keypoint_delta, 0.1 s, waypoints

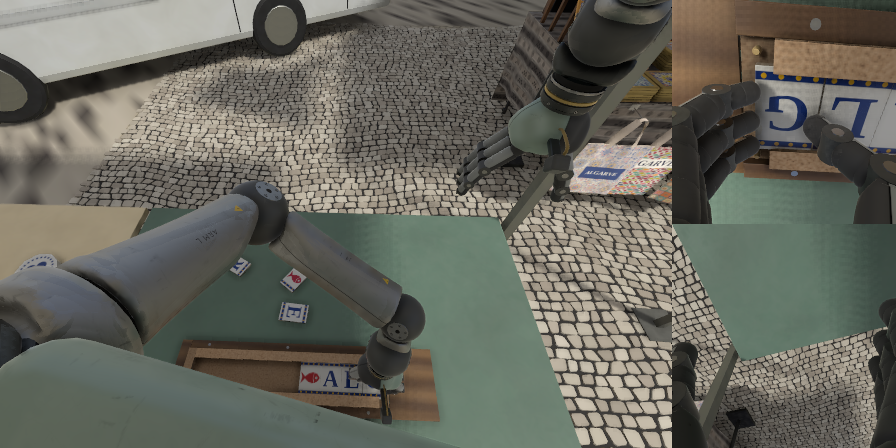R 284 357 346, 0 100 0, -97 0 24, 126, tips 0 -75 145, 23 74 147, 0 74 147, -23 74 147. L 89 776 132, 0 100 -1, -100 0 4, 31, tips 0 23 143, 23 -25 146, 0 -25 146, -23 -25 146. Base. Head 14 53. Camera 810, 0 80 60, 100 0 0

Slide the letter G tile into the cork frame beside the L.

R500500500500500500500500500 L495486503475499501525499498t500515502i500489500m500489500r500489500 B500500500 E499500
